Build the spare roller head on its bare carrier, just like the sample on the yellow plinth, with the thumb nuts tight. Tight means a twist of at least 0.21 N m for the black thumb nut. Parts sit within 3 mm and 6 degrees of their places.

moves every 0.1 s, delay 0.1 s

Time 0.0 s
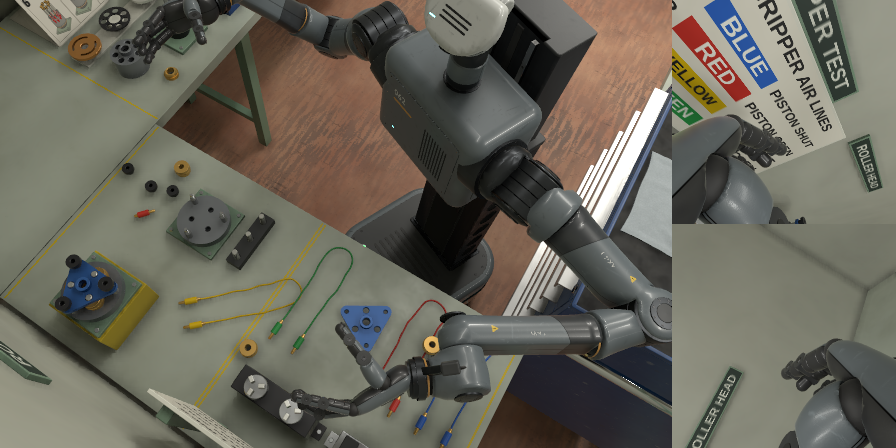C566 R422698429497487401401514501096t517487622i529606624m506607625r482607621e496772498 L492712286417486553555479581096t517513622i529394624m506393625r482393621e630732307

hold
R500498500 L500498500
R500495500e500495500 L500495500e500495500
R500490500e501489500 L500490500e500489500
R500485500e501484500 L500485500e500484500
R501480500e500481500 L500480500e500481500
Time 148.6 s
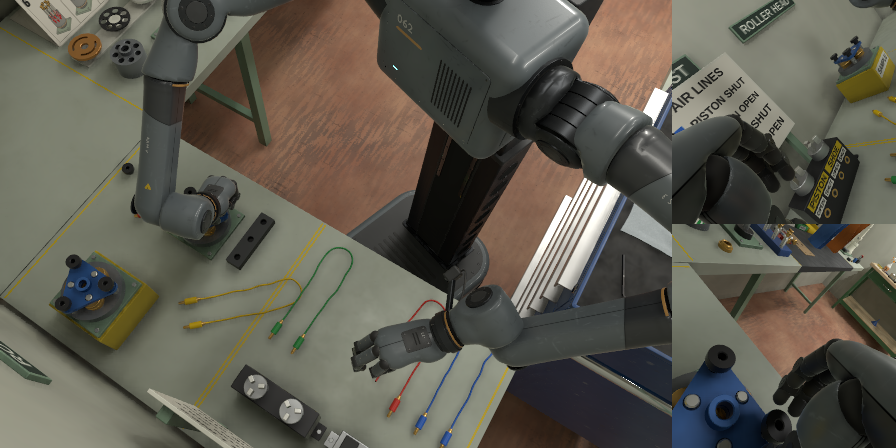C566 R434768378499600501525499597036t517521623i526573625m506572624r487540567e443661413 L514737293466593485590537522036t517479624i526427625m506427625r487460567e625652302

Rt500502500i500499500m500499500
R499500500t501508498i500497499m500497499r500500498
Rt501514496i500495498m500495498r500500497
Rt502519495i499491498m500492497r500500497
Rr500500497
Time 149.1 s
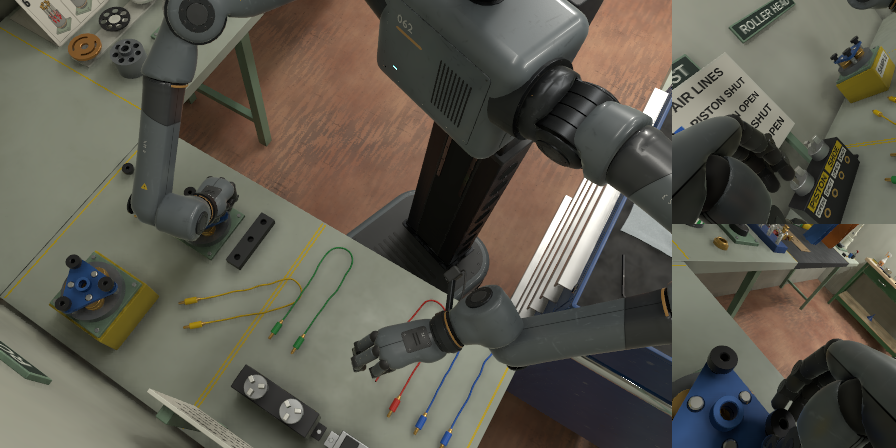C566 R433768377500600501528499596021t517529623i525566624m506566624r487540565e443662413 L514737293466593485590537522036t517479624i526427625m506427625r487460567e625652302

R500499501500502500500i499492498m500492497r500500497
R501500501500513500500r500500497
R501500501499527500500t502517495r500500497
R501500501499539500500r500500497
R501500501500548499500
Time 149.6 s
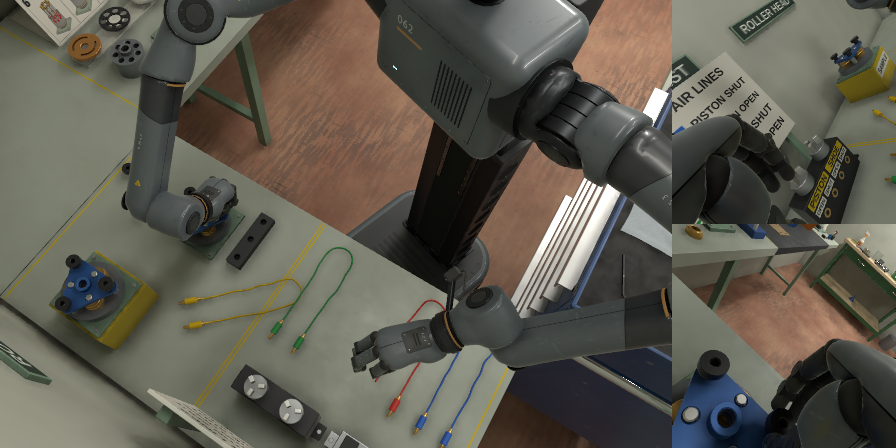C566 R433769377499600500554500584019t517529623i525565624m506565624r487540560e441665417 L514738293466593485590537522036t517479624i526427625m506427625r487460567e625652302

R501500501500551499500
R502500500499552500500r500501499e491502532
R502500500499552500500
R502500500499552500500
R502500499499552500500r500501499
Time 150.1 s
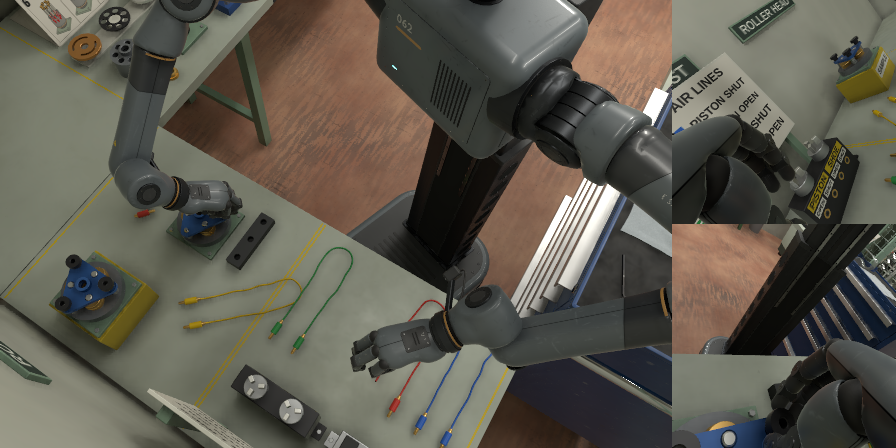C566 R433769378499600501599500513019t517529623i525565624m506565624r487541558e438667431 L514737293466593485590537522036t517479624i526427625m506427625r487460567e625652302

R502500499499552500500
R502500499499551500500
R501500499499551500500 L501500499
R501500499499552500500
R501500498499552500500
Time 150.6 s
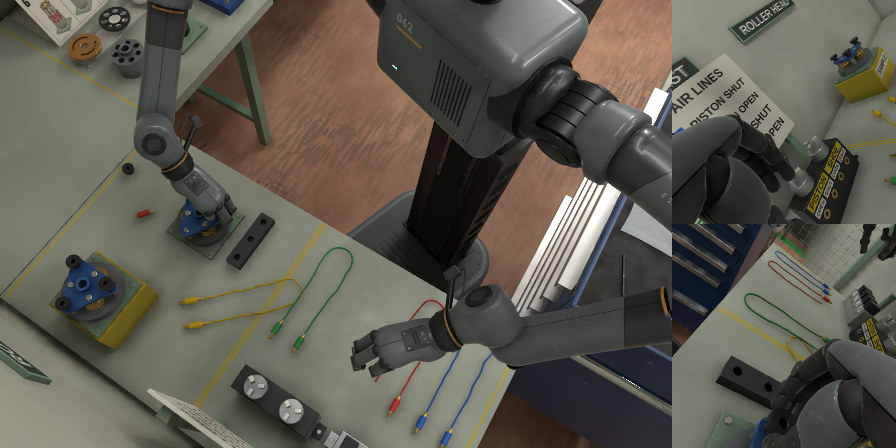C566 R434769378500600501566501425019t517529623i525565624m506565624r487542557e438664455 L514737293466593485590537522036t517479624i526427625m506427625r487460567e625652302

R501500498499551500500
R500500498499551500500
R500500498499551501500e502495506
R500500498500552501500
R499500499500552500500
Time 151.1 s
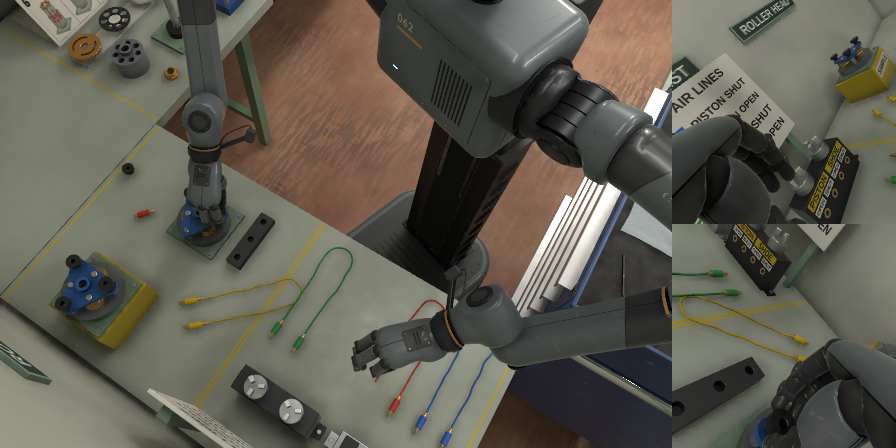C566 R434769378501600500474500404019t517529623i525565624m506565624r487542557e441660465 L514737293466593485590537522036t517479624i526427625m506427625r487460567e625651302

R499500499500551501500
R499500499501551501500e494517476 L499500500
R499500500501552501500e494518469
R499500500501552501500e495518465
R499500500501551501500
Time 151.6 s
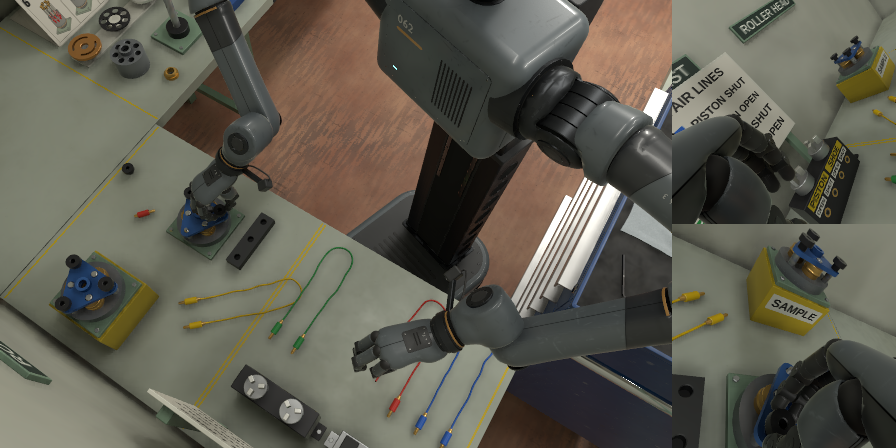C566 R434769378501600500402501479019t517529623i525565624m506565624r487542557e438669452 L514737293466593485590537522036t517479624i526427625m506427625r487460567e625652302

R499499501501551500500e500520467 L499500501
R499499501501551500500t501513496i500494498m500495498r500501500
R500499501501543500500t500505499i500498500m500498500
R500499501501533500500t500499500i500501500m500501500r500499500e503511483
R500499501501518500500t500499500i500501500m500501500r500499500
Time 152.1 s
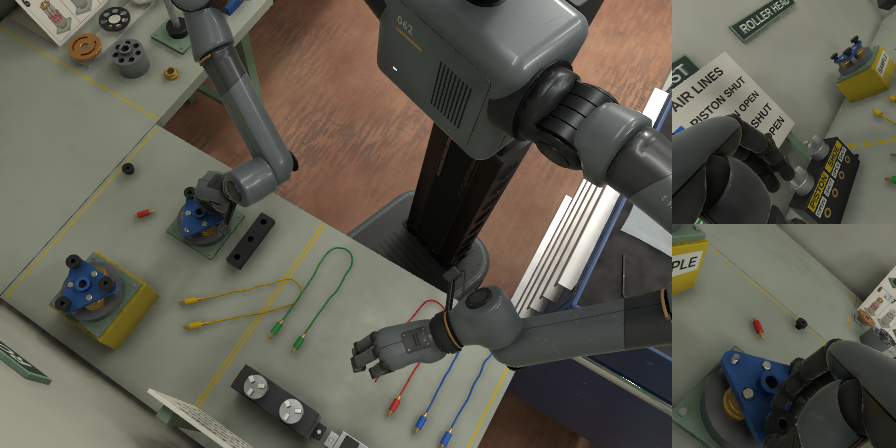C566 R434769377500600500422500562021t517528623i525566624m506565624r486543557e439679439 L514738293466593485590537522036t517479624i526427625m506427625r487460567e625652302

Rt500499500i500502500m500502500
Rt500499500i500502500m500503500
R500500499t500495500i500505500m500505500r500500502 L501500500
Rt500495500r500499505
Rm500503500r500498506
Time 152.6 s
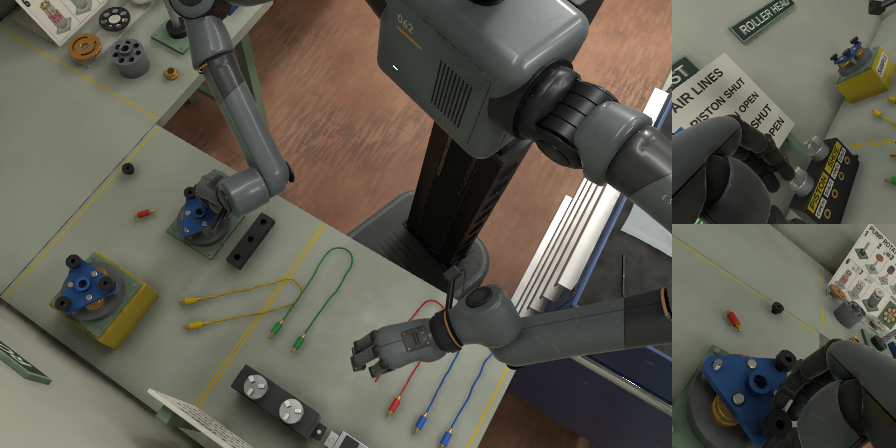C566 R434768378500600501428499570030t516523624i526570624m506570624r487541558e439679438 L514737293466593485590537522036t517479624i526427625m506427625r487460567e624652302

R501500500r500499506
Ri500501500r500500505
R500500500500493500500
R499500499500481500500
R499500499499467501500m500501501
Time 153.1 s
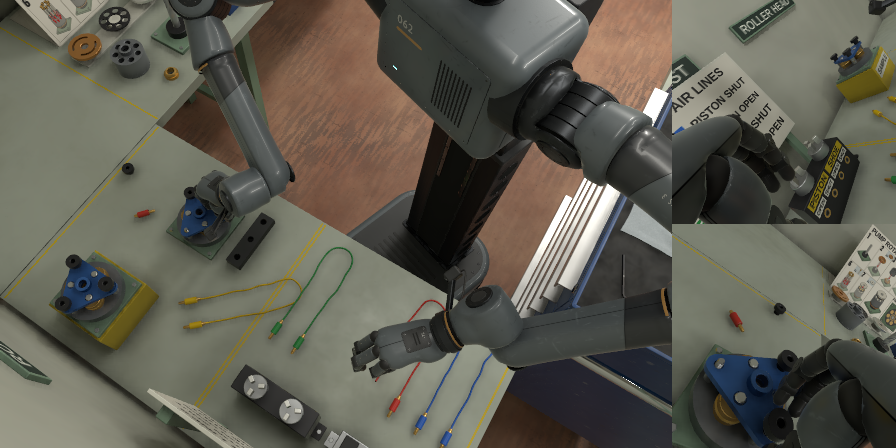C566 R434769378500600501426500567035t516521624i526572624m506572624r487540566e439679438 L514737293466593485590537522036t517479624i526427625m506427625r487460567e624652302

R500500500499456501500e496480522
R501500501500450500500
R501499501500448500500
R501499502499447500500e502478535
R500500501499447500500
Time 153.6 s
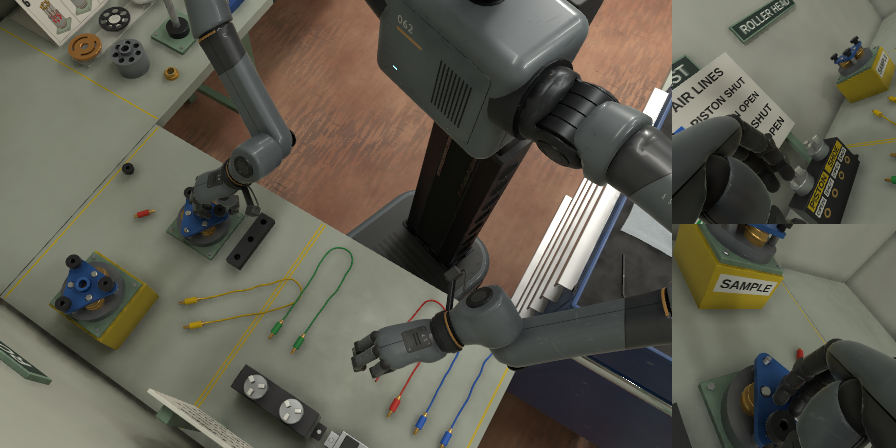C566 R434769377500600501400500492036t516521624i526573624m506573625r487540566e438670451 L514737293466593485590537522036t517479624i526427625m506427625r487460567e625652302

R500500501500447499500
R500499501500447499500
R500499501499447500500e505486517
R500500501499448500500
R499500501500448499500
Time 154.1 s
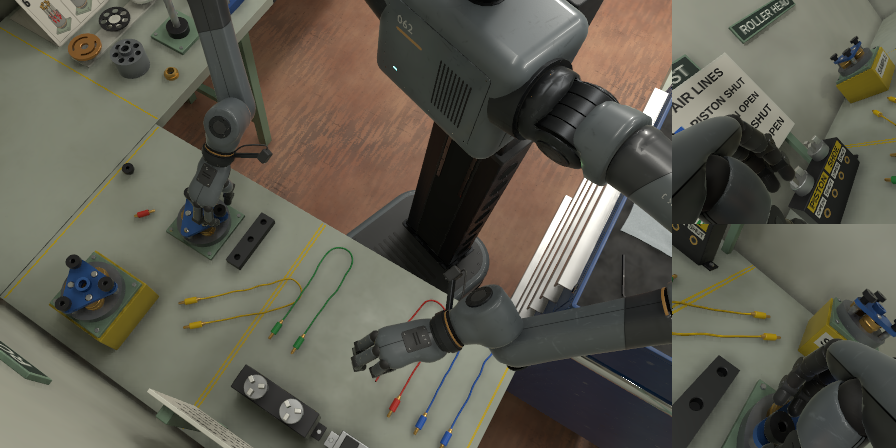C566 R434769377499600501453500412036t516521624i526573624m506573625r487540566e440660465 L514737293466593485590537522036t517479624i526427625m506427625r487460567e624651302

R499500501500447499500
R499500500500447499500
R499500500500448499500
R499499500500448499500
R499499500501448500500
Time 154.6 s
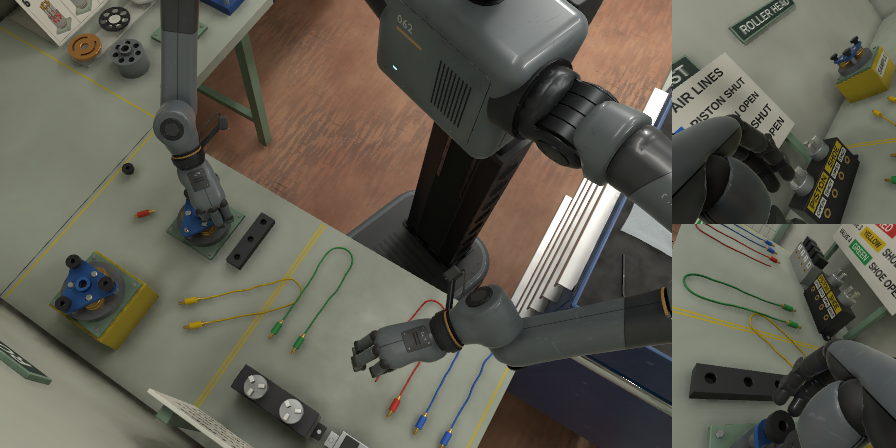C566 R434769378499600500556500417036t516521624i526573624m506573625r487540566e438664456 L514737293466593485590537522036t517479624i526427625m506427625r487460567e624651302

R499499499501448500500
R499500498501448500500e498508451
R500500498501447500500
R500499498501447500500
R499499499501448500500
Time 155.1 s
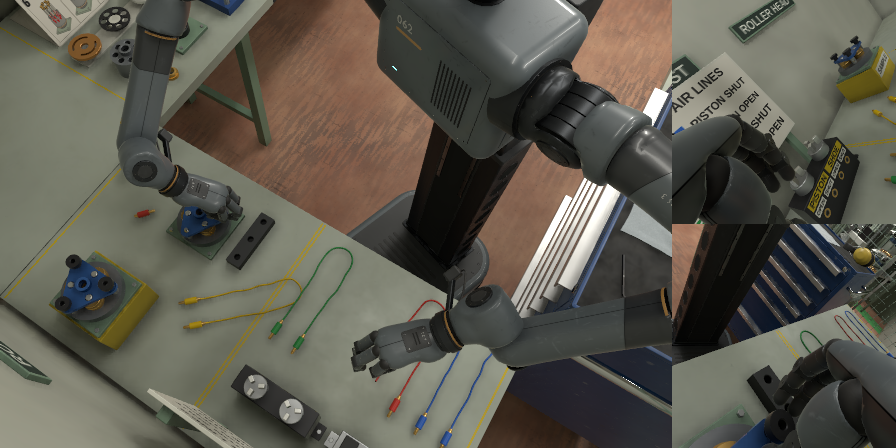C566 R434769378499600500600501502036t516521624i526573624m506573625r487540566e438668433 L514737293466593485590537522036t517479624i526427625m506427625r487460567e624651302

R499500499501448500500
R500500499501447500500e510494463
R500499499501447501500
R500499498501452501500t500506500i500495500m500494500
R500500499501461500500t500512500i499490500m500488500
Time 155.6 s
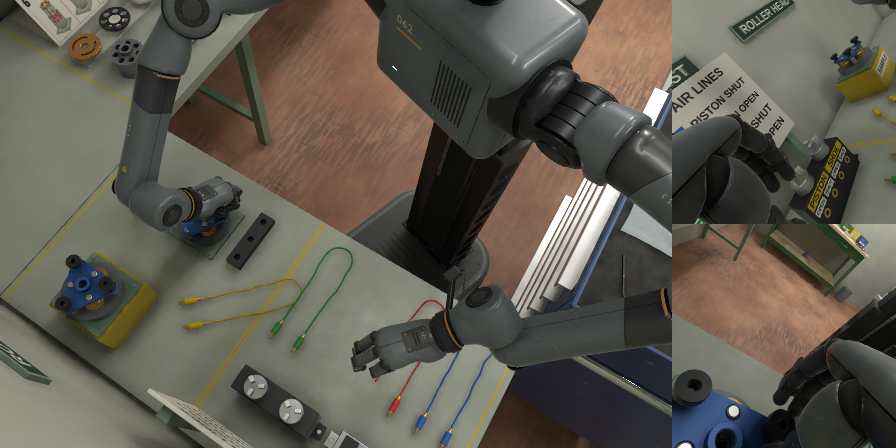C566 R433769378500600500554500584035t516521624i526572624m506573625r487540566e442664415 L514738293466593485590537522036t517479624i526427625m506427625r487460567e624651302

R500500499500474500500t500506500i499495501m500495500
R499500500500488500500t501505499i500499500m500498499
R500500500t501511496i500496498m500496497r500500497
Rt502518494i499493497m500492496
Rr500500497
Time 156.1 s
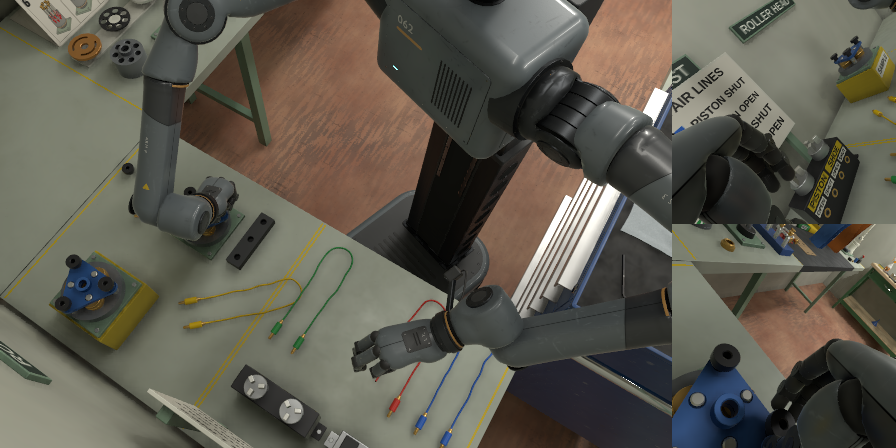C566 R433769377500600500524500597020t517529623i525566624m506565624r487540565e443663413 L514737293466593485590537522036t517479624i526427625m506427625r487460567e624651302

Rt502517495i499492498m500491497r500500497
R500499501500507500500r500500497
R500499501500520500500r500500497
R501499501500534500500r500500497
R501500501500544500500e494510519
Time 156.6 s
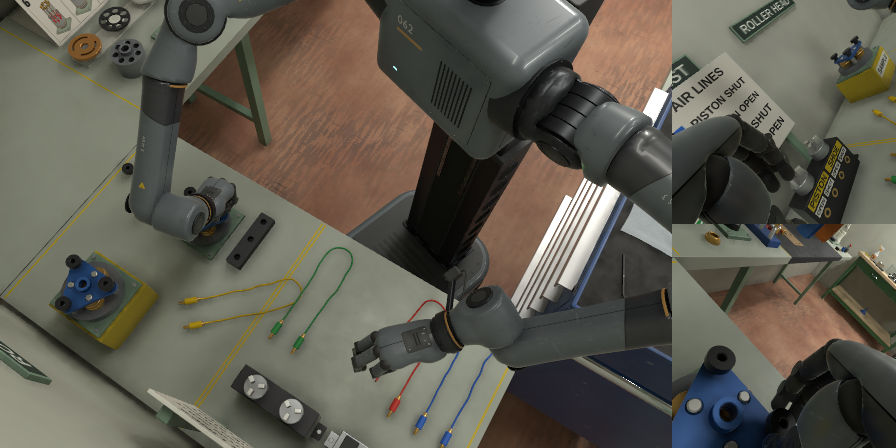C566 R433769377500600501538499593019t517529623i525565624m506565624r487540560e442664414 L514738293466593485590537522036t517479624i526427625m506427625r487460567e624651302

R501500501499550500500m500492497r500501498
R502499500499552500500
R502499500500552500500
R502500500500552500500t501518495r500501499e493497538
R502500500499552500500
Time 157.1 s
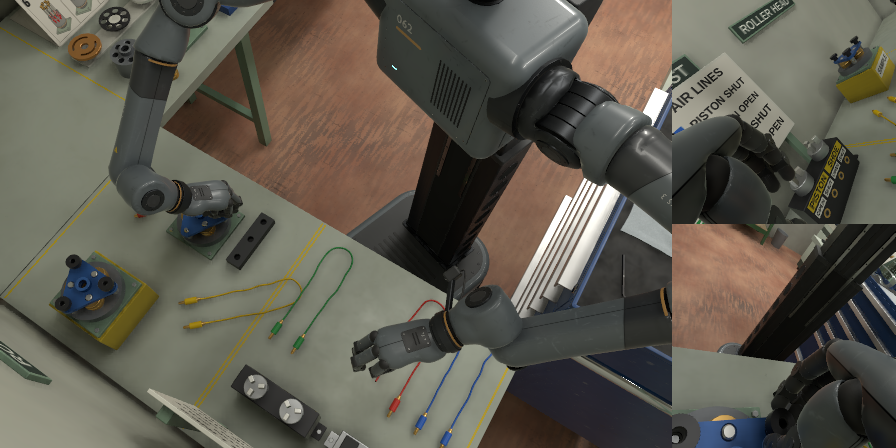C566 R433769378500600501599500516019t517529623i525565624m506564624r487541558e438668433 L514737293466593485590537522036t517479624i526427625m506427625r487460567e624652302

R502499500499552500500
R502499500499552500500
R501500499499552500500
R501500499499552500500
R501499499499552500500
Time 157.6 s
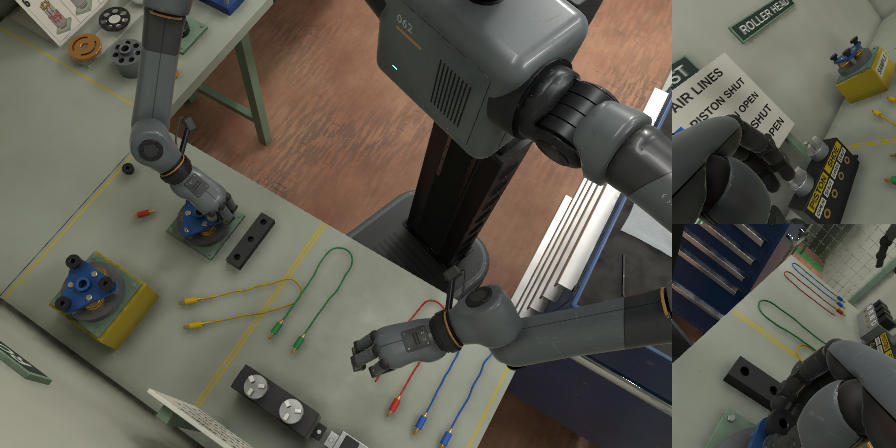C566 R434769378500600501574501433019t516529623i525565624m506564624r487542557e438665452 L514737293466593485590537522036t517479624i526427625m506427625r487460567e625652302

R501500499499552500500
R500500498499552500500
R500499498499551501500
R500499498500551501500e501497501
R500500498500552500500e498504495
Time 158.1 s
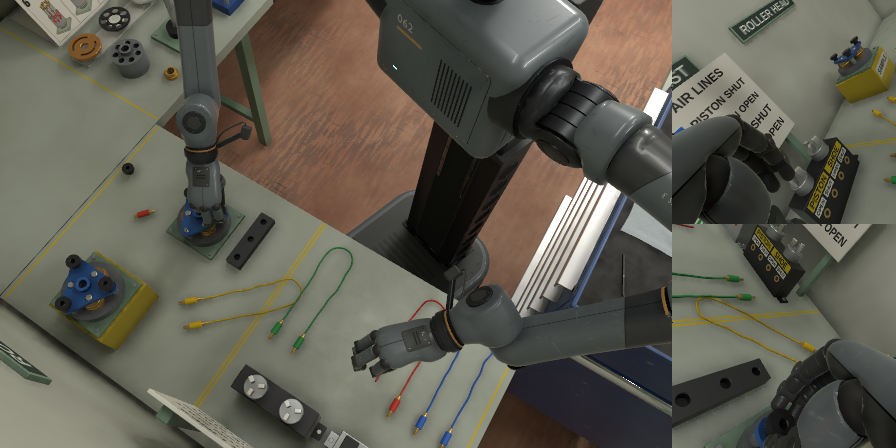C566 R434769378500600500475500403019t516529623i525564624m506564624r487542557e441660465 L514737293466593485590537522036t517479624i526427625m506427625r487460567e624651302

R499500499500552501500
R499500499500552501500e494514479
R499500499501552501500
R499500499501552501500e495520467
R499500499501552501500
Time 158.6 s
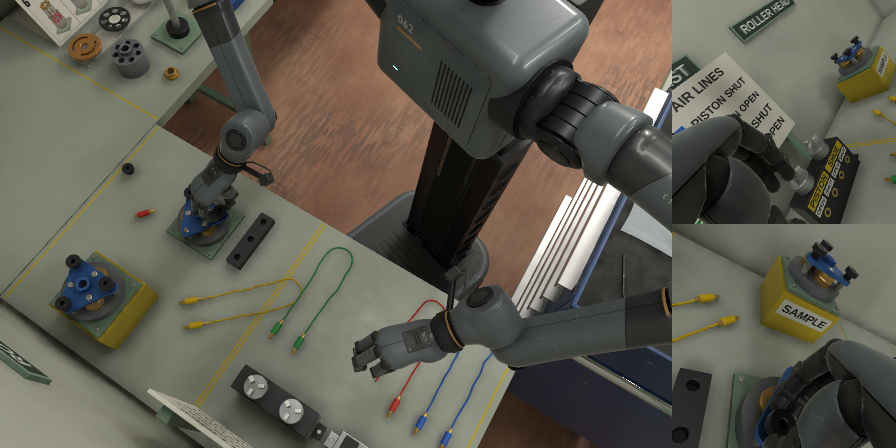C566 R434769378501600500405501468019t516529623i525565624m506565624r487542557e438668454 L514737293466593485590537522036t517479624i526427625m506427625r487460567e625652302

R499500500501552501500e499521465
R499499500501552500500
R499499500501547500500t501509498i500497499m500496499e503518471 L499499501
R499499500501539500500t499500500i500499500m500499500
R500499500500526500500t500499500i500501500m500501500
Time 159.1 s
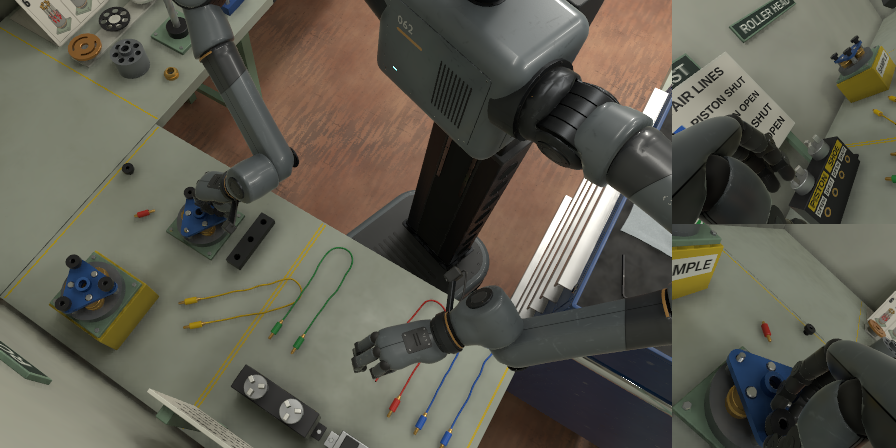C566 R434769377500600500414500552020t516529623i525565624m506565624r487542557e438677441 L514738293466593485590537522036t517479624i526427625m506427625r487460567e625652302

R501499500500511500500t500499500i500502500m500502500
Rt501499500i500502500m500502500
R501500499t500498500i500503500m500503500 L501500500
Rt501494500i501506500m500505500r500499504
Rt501495500r500498506
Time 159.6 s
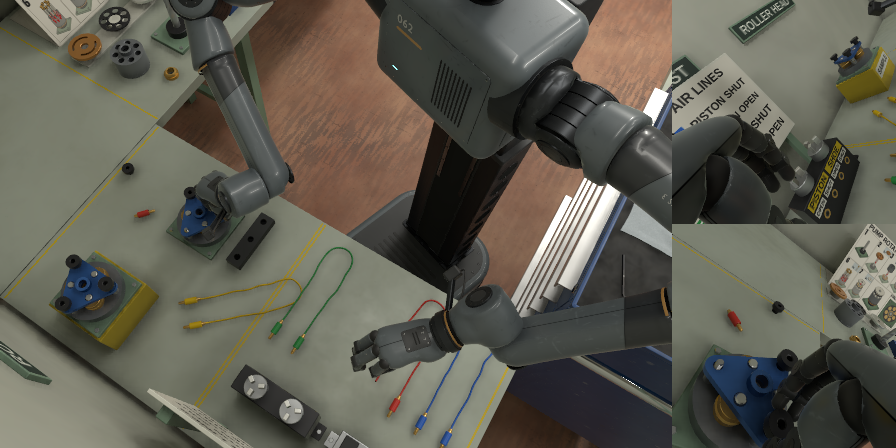C566 R434769378500600500429500570026t516526624i525568624m506568625r487542557e439679438 L514737293466593485590537522036t517479624i526427625m506427625r487460567e625652302

Ri500503500m500503500r500498506
Rr500499505
R499500500r500500504
hold
hold
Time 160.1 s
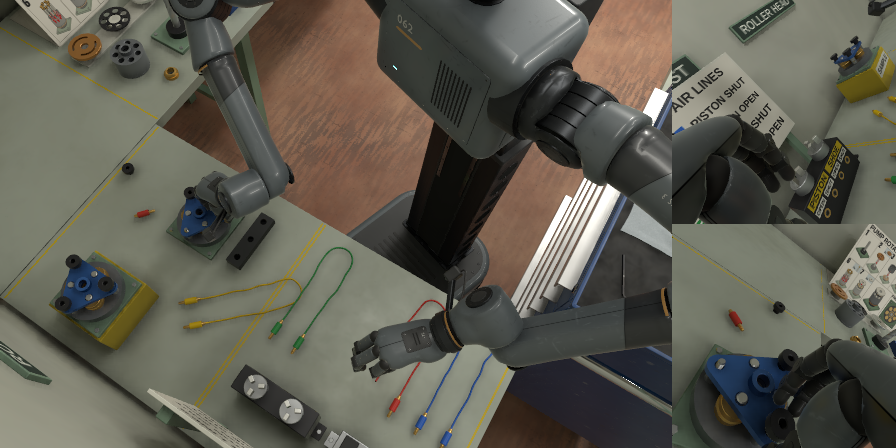C566 R434769377500600500429500570035t517521624i526573624m506572625r487540565e439679438 L514737293466593485590537522036t517479624i526427625m506427625r487460567e625652302

hold
R500500500500487501500e498493504
R500500501500472501500
R500499502500460500500
R500499501500452500500e497481526
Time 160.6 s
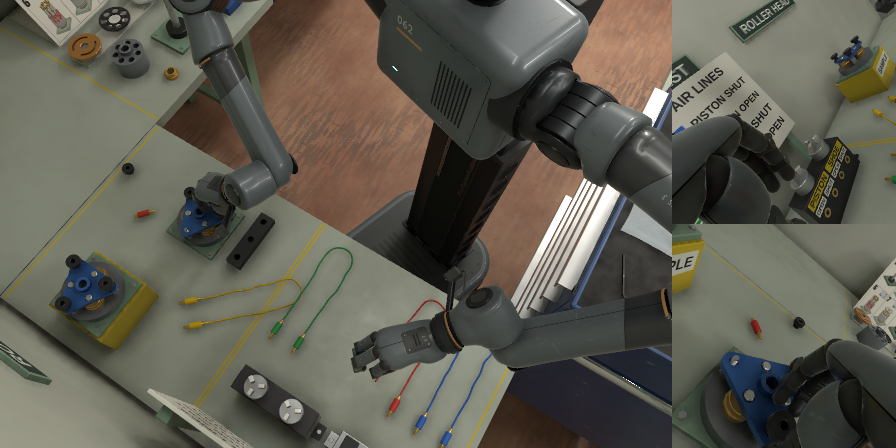C566 R433769377500600501412499547035t517521624i526573624m506572625r487540566e438677440 L514738293466593485590537522036t517479624i526427625m506427625r487460567e625651302

R500500501500448500500
R500500501500448500500e501479535
R501500501499448500500e503479535
R501499501499447500500
R500500501500447499500e506482528
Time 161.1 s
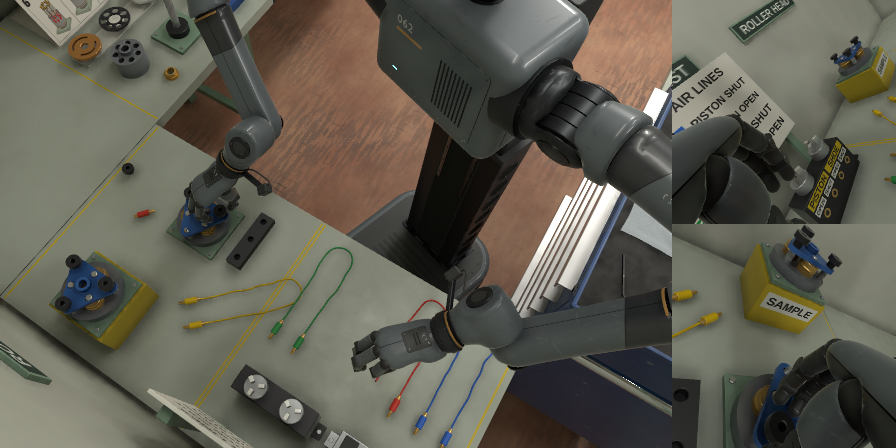C566 R434769377499600501411500454035t517521624i526573624m506572625r487540566e438666456 L514738293466593485590537522036t517479624i526427625m506427625r487460567e625652302

R499500500500447499500
R499499500499447499500
R499499501499448499500
R499499501499448500500
R499500500500448500500
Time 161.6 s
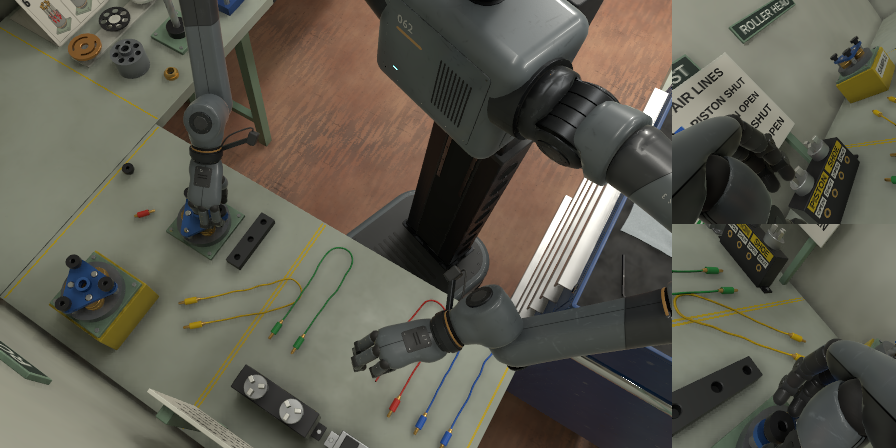C566 R434769378499600500500500400035t517521624i526573624m506572625r487540566e440660465 L514737293466593485590537522036t517479624i526427625m506427625r487460567e624651302

R499500500500447499500e494511479
R498499499500447499500
R499500500501448499500
R499499499501448500500
R499499499501448500500
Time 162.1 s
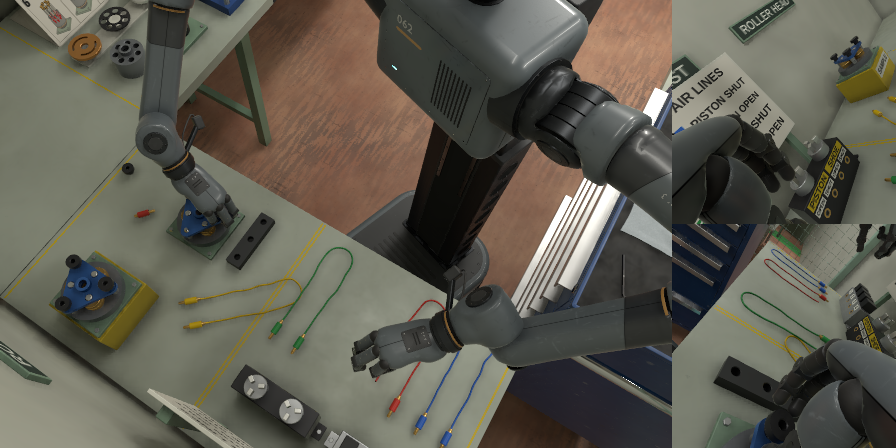C566 R434769378499600500578501437035t517521624i526573624m506572625r487540566e438665454 L514737293466593485590537522036t517479624i526427625m506427625r487460567e624651302

R499499498501448500500
R499500498501448500500
R499500498501448500500e506503453
R500500499501447500500
R500499498501447500500
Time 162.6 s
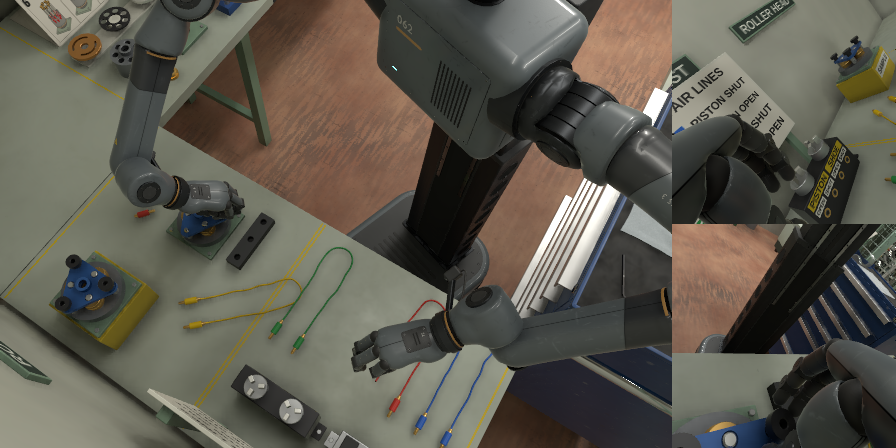C566 R433769378500600500592500540035t517521624i526573624m506572625r487540566e439668426 L514737293466593485590537522036t517479624i526427625m506427625r487460567e624651302

R500499498501448500500
R499499499500449500500t500503500i500499501m500497500
R499500499500456501500t500509500i499493501m500491500
R500500499501467501500t500511500i499489500m500489500e507486484
R500500499501481500500t501506499i500497499m500497499
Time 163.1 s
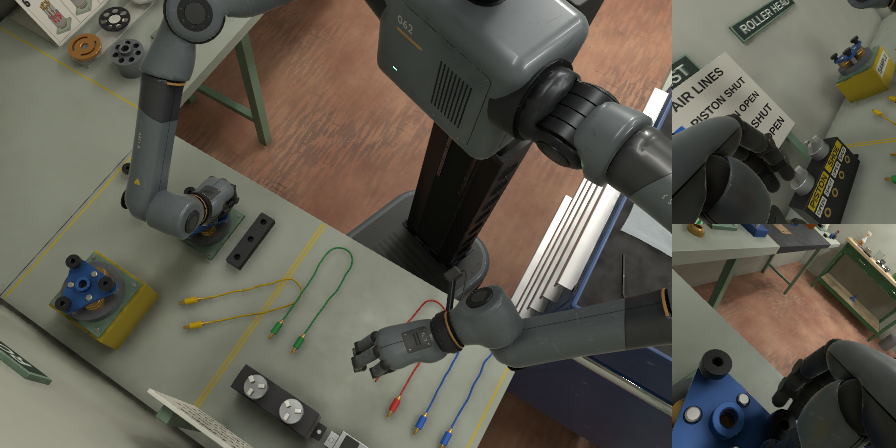C566 R433769378500600500535500594025t517526624i525569625m506567625r487540566e442665415 L514737293466593485590537522036t517479624i526427625m506427625r487460567e624651302

R500499499t501511497i500497498m500496497r500500498
Rt501517494i500494498m500493496r500500497
Rt501517494i499493498m500491496r500500497
Rt500517495i499492498m500489496r500500497
R500499501500502500500r500500497
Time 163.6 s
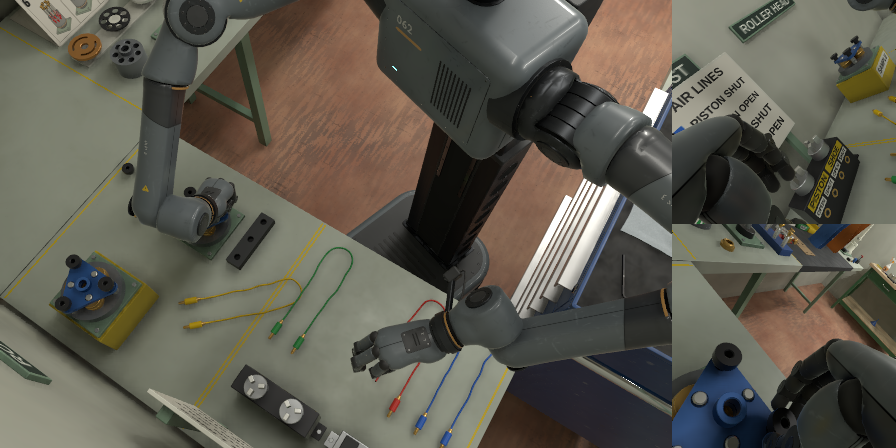C566 R433769377500600501525499597020t517530623i525565624m506566624r487540563e443663412 L514738293466593485590537522036t517479624i526427625m506427625r487460567e624651302

R501499501500513500500r500500497
R501499500499527500500r500500497
R501500500499539500500
R502500500500548500500t501515496i500495499m500491497r500501498
R502500500500551500500t501513496i500496499m500492497r500501498
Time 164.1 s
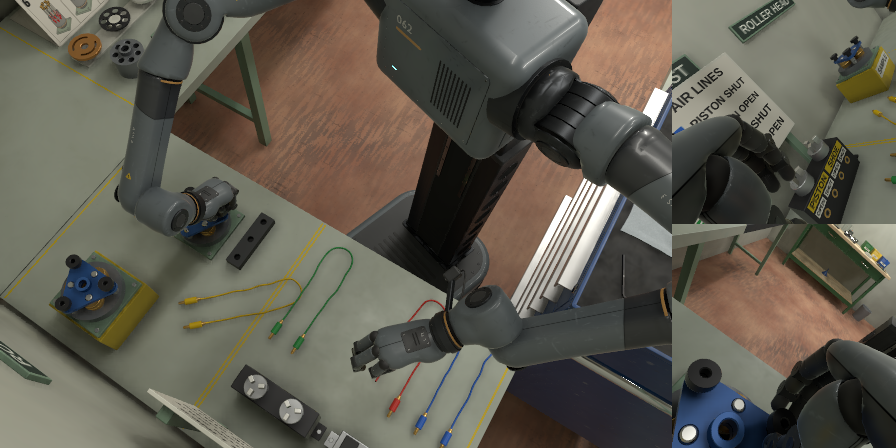C566 R433769378500600501566500575020t517529623i525565624m506566624r487540559e442666417 L514737293466593485590537522036t517479624i526427625m506427625r487460567e624651302

R502500500499552500500t501515496i500495499
R502500499499552500500t501516495i500494498m500491497r500501499
R502500499499552500500t501518494i499493498m500490496e493497540
R501500499499552500500r500502499
R501499499499552500500
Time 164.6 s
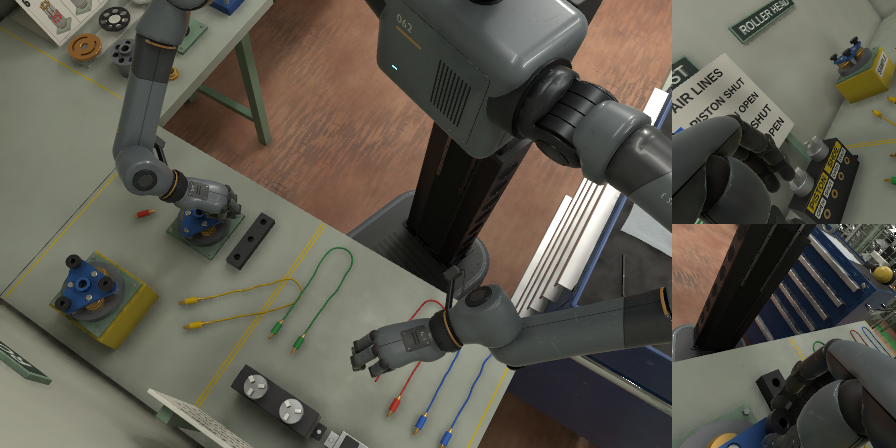C566 R433770378499600501597501476019t517529623i525565624m506565624r486542557e437668440 L514737293466593485590537522036t517479624i526427625m506427625r487460567e624652302

R501499499499552500500m500491497
R501500498499551500500
R500500498499551500500
R500500498499552500500
R500500498499552500500
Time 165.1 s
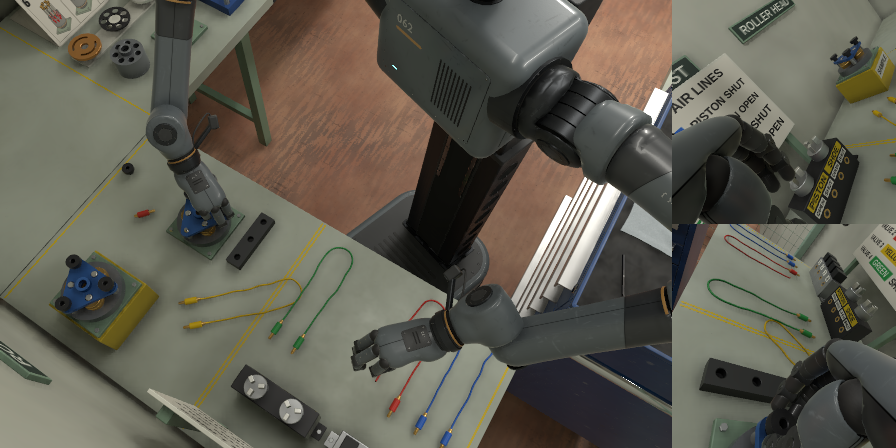C566 R434770378500600501543501410020t517528623i525565624m506564624r486543556e439664459 L514737293466593485590537522036t517479624i526427625m506427625r487460567e624652302

R499500498500552500500
R499499498500552500500e501490502
R499500498500552501500
R498500498500552501500
R498500499500552501500e495511483
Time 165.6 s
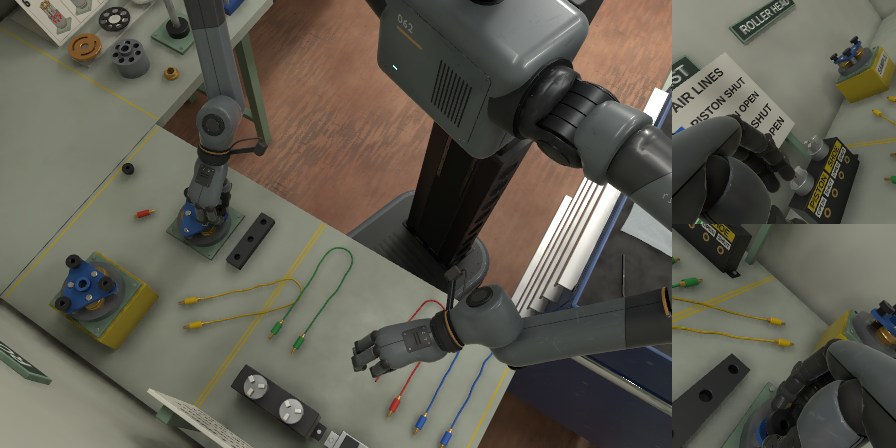C566 R434769378501600500447501415020t517528623i525564624m506564624r486543556e440660464 L514737293466593485590537522036t517479624i526427625m506427625r487460567e625652302

R498500500501552501500 L499500500
R498500500501552501500
R498500500501552501500e496520466
R498500500501552501500
R498499500501552501500e500519465
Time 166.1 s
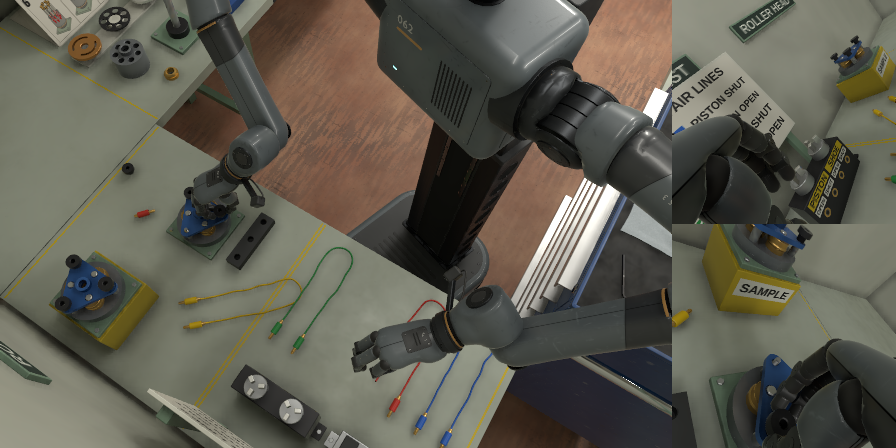C566 R434769377500600499400501507020t517528623i525564624m506565624r486543556e438671448 L514737293466593485590537522036t517479624i526427625m506427625r487460567e625652302

R498499500501550500500t501515496i500496499m500494497
R499499500501543500500t500505499i500499500m500498499
R499499501501533500500t500499500i500501500m500501500e503511482
R500499501501518500500t500499500i500501500
R500499500501506500500t500499500i500502500m500502500
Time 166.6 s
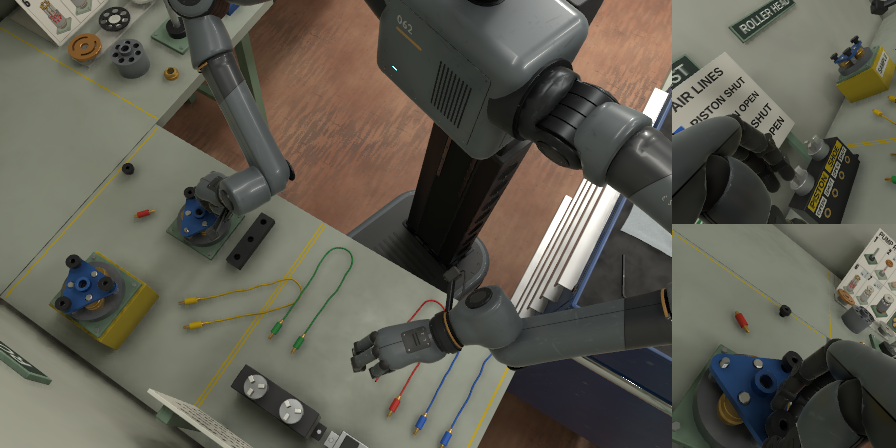C566 R433769377500600500427500569023t516526624i525565624m506566625r486543556e439678438 L514738293466593485590537522036t517479624i526427625m506427625r487460567e625652302

R500500500500501500500t500499500i500503500m500502500
R500500499t500496500i501505500m500506500r500499502 L501500500
Rt501495500r500498505
Ri500503500r500497506
R500500500500497500500t500499500i500502500r500498506
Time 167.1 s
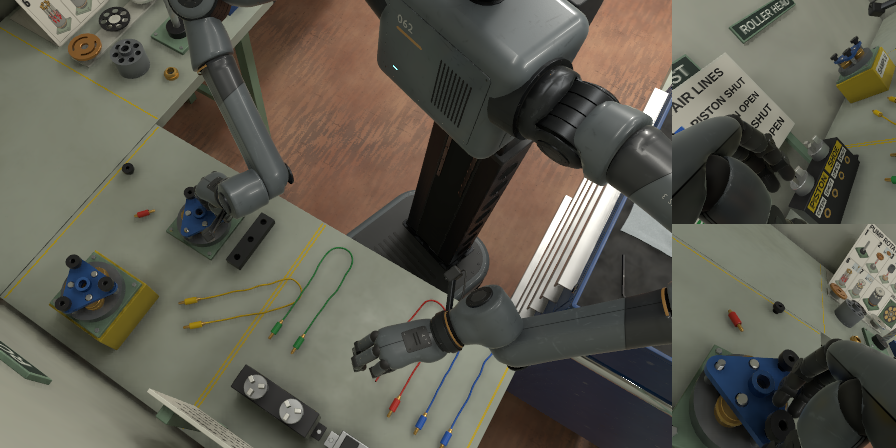C566 R433769377500600501429500570034t517521624i526571624m506572625r487541561e439678437 L514737293466593485590537522036t517479624i526427625m506427625r487460567e625651302

R501500500500486500500r500499505
R501500500500474500500r500500504
R500500501500461500500e496483519
R500500501500452500500
R500499501499448500500
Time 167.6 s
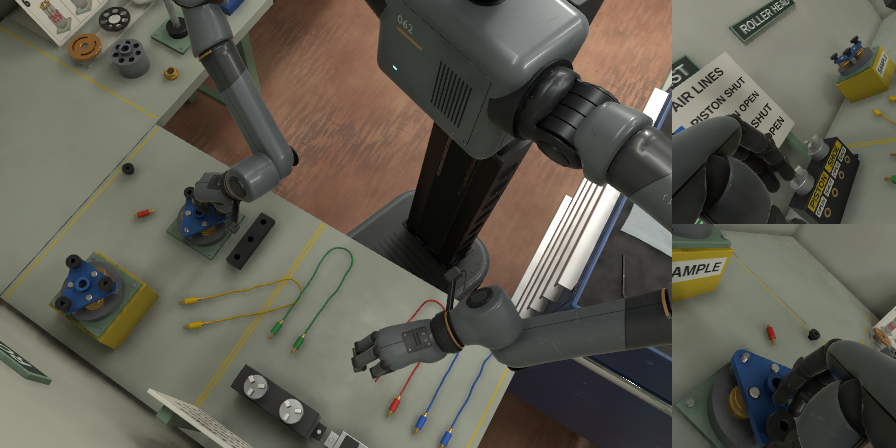C566 R433769377500600501405500531035t516521624i526572624m506572625r487540566e438675442 L514738293466593485590537522036t517479624i526427625m506427625r487460567e625651302

R501499501499448500500e501480536
R501500501499448500500e503479534
R501500500499447500500
R500500501500447500500e506482527
R499499501500447500500
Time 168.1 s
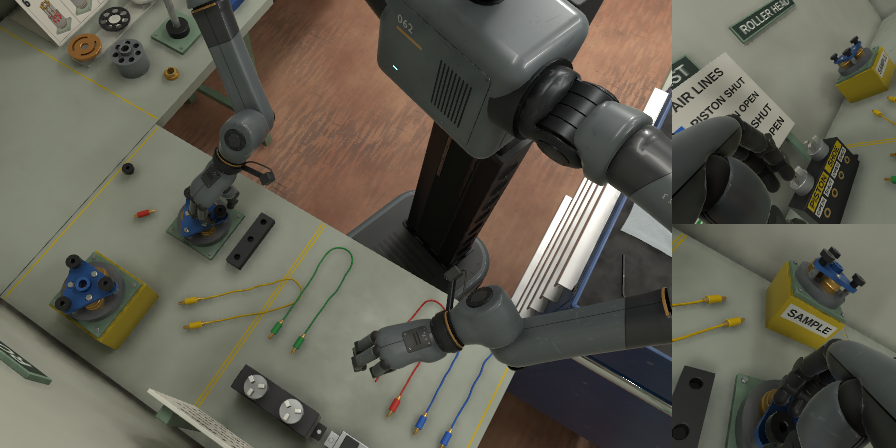C566 R434769377499600501422500437035t516521624i526572624m506572625r487540566e439664459 L514737293466593485590537522036t517479624i526427625m506427625r487460567e625652302

R499500501499447499500
R499500501500448499500
R499500501500448499500
R499499500500448499500
R499500501500447499500e496513483
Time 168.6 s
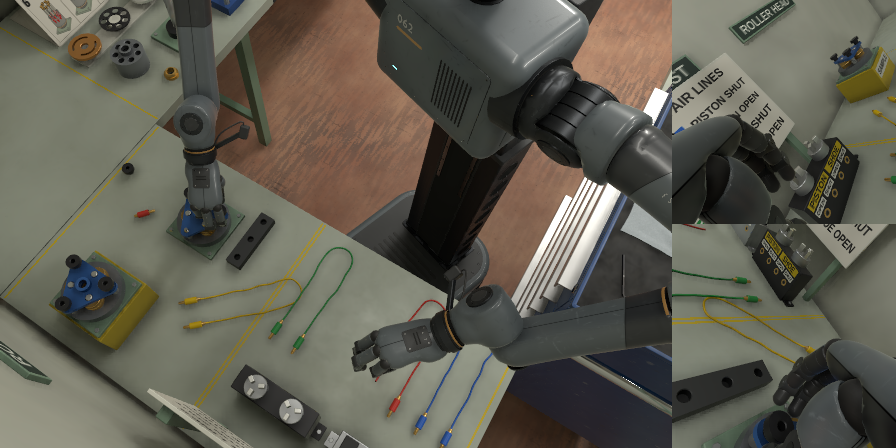C566 R434769378499600501510501400035t516521624i526572624m506572625r487540566e440660464 L514737293466593485590537522036t517479624i526427625m506427625r487460567e625651302

R499499500500447499500
R499500500501448499500
R499499499500448500500
R499499498500448500500
R500500498501448500500
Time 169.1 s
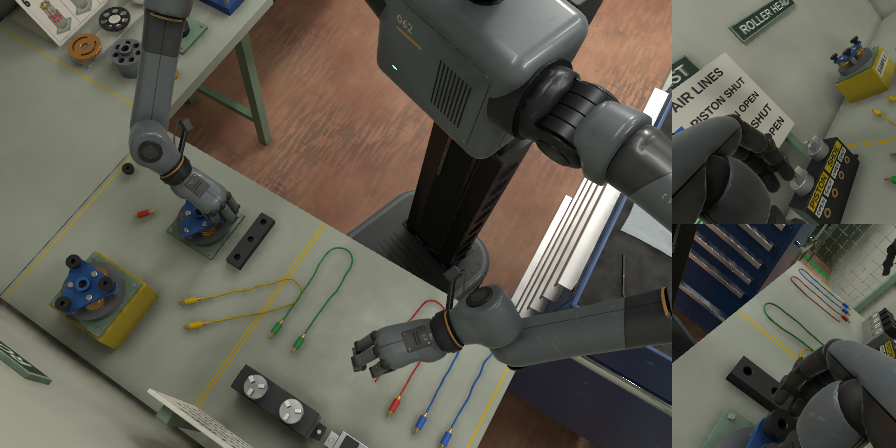C566 R434769378499600500589501454035t516521624i526572624m506572625r487540566e437667450 L514737293466593485590537522036t517479624i526427625m506427625r487460567e625651302

R500500498501448500500e503504451
R499499499501448500500
R499499499501447500500
R500500499501447500500
R500500498501448501500
